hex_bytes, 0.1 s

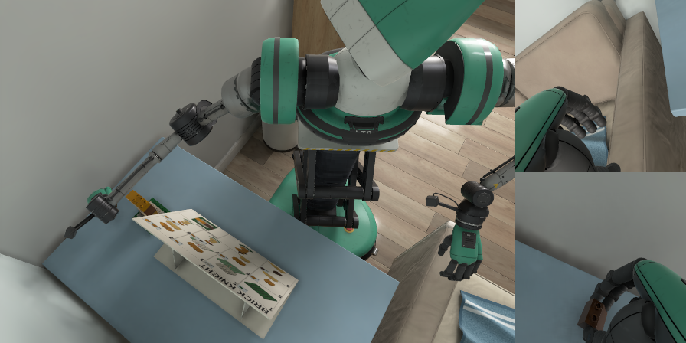R -528 1014 387, -1 100 0, -69 0 73, 26, tips 15 26 124, 23 67 126, 5 67 125, -10 41 61, -21 40 55. L 481 968 206, -4 99 -16, 14 17 98, 46, tips 15 -17 124, 21 -77 125, 4 -78 125, -12 -78 122, -27 -80 109. Base. Camera 1782, -4 89 46, 100 4 0

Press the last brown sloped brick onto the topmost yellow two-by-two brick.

7218176E87FF8067F2E2580080080080080080080080080080080080080080080080080080080080080085C800800800800800800800800800800800800800800800800800800
